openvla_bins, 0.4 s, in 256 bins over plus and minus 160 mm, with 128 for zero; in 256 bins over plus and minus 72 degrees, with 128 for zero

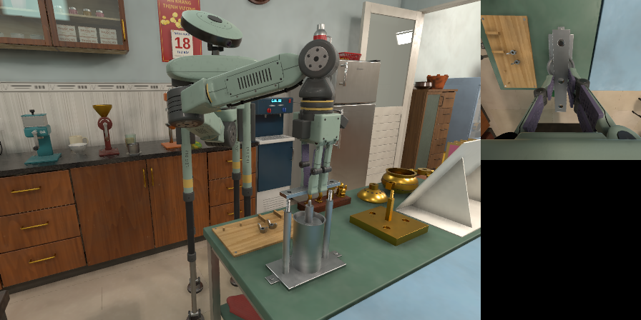R 153 47 560, 1 97 26, 47 22 -85, 24. Base. Camera 397, -1 -97 -26

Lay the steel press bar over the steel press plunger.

127 136 130 127 128 130 31 128 128 128
